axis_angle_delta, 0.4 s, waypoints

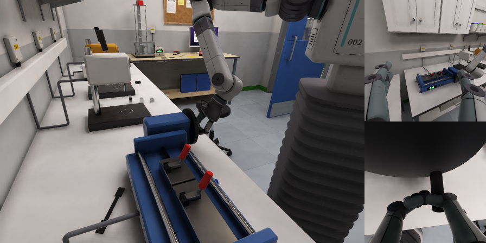R 195 -527 909, 23 -44 -87, -70 -70 17, 0, tips 0 6 132, 12 -20 105, -12 19 149. L 440 96 1350, 38 -92 -7, -93 -38 -4, 126, tips 0 75 145, 12 -74 147, -12 -74 147. Camera 888 -317 1316, -83 -33 -44, -38 92 3

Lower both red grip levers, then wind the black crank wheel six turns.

right position: 6.1 6.0 -0.3; rotation: 0.09 0.80 -0.59 0.5; thumb: 0.0 1.2 -0.9; index: 0.0 -0.1 0.4; middle: 0.0 -1.3 -0.4
left position: 0.2 0.1 0.0; rotation: -0.78 0.14 0.61 0.1
